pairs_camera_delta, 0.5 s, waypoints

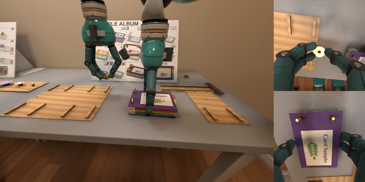R 38 13 279, 0 88 48, 11 -48 87, 89, tips 0 -57 146, 12 49 147, -12 49 147. L -106 -59 313, 0 87 50, 100 0 1, 15, tips 0 18 145, 12 -13 146, -12 -15 146. Base. Head -3 30. Camera 189, 0 -87 -50

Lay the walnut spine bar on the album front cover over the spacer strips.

R: position x=+3 y=-22 z=-12 grip=+26 thumb thumb_x=+0 thumb_y=-11 thumb_z=+0 index index_x=+0 index_y=+17 index_z=+0 middle middle_x=+0 middle_y=+16 middle_z=+0 | L: position x=+0 y=+0 z=+0 rotation rx=+0.1 ry=+0.4 rz=+0.1 grip=-14 thumb thumb_x=+0 thumb_y=-6 thumb_z=-2 index index_x=+0 index_y=+3 index_z=-1 middle middle_x=+0 middle_y=+6 middle_z=-2 | base forward=+0 left=+1 turn_left=+0.0
